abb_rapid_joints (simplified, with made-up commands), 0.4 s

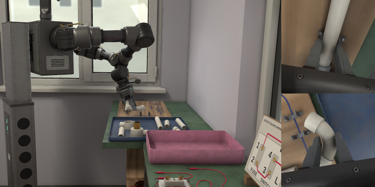R joints 97 21 -133 128 -75 -33 59, 443 -285 73, 32 -28 -90, -67 -75 -1, 26. L joints 79 5 -99 69 -66 -10 -151, 592 32 33, 14 -13 -98, -83 53 -19, 24. Torso joints 744. Base. Camera -471 -1661 437, 56 81 -17, 82 -57 2
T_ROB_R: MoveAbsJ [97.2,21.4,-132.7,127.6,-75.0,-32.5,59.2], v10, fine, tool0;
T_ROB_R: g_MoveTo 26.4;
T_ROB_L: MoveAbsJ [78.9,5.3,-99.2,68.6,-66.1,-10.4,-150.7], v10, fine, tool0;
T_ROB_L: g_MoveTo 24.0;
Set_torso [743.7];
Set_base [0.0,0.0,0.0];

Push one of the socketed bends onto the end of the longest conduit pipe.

T_ROB_R: MoveAbsJ [98.1,11.9,-133.4,120.3,-73.9,-19.5,77.4], v100, fine, tool0;
T_ROB_R: g_MoveTo 0.1;
T_ROB_L: MoveAbsJ [78.4,5.2,-99.4,68.2,-65.4,-10.5,-151.1], v10, fine, tool0;
T_ROB_L: g_MoveTo 0.0;
Set_torso [748.1];
